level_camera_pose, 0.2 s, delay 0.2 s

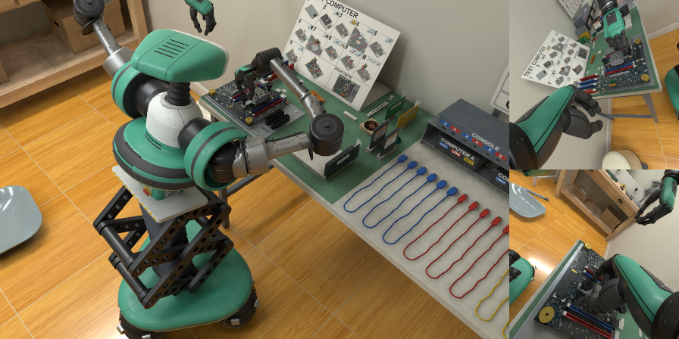R -40 1030 1299, 1 100 1, -66 0 75, 19, tips 15 23 124, 15 71 125, 7 43 74, -10 40 65, -22 40 59. L -199 939 1565, 1 100 1, -94 0 34, 13, tips 15 -33 125, 24 -61 126, 7 -61 126, -10 -41 66, -21 -39 59. Base. Camera 1964, -1 74 67, 100 1 0
R490757575501600501434500575019t500500500i500500500m500500500r500500500l500500500 L450735641501600501406500534013t500500500i500500500m500500500r500500500l500500500 B500500500

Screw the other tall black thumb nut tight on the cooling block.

R490758576500600500401500489020i500501501m500501499r500500501l501500501 L450735641501600501406500534014m500501500
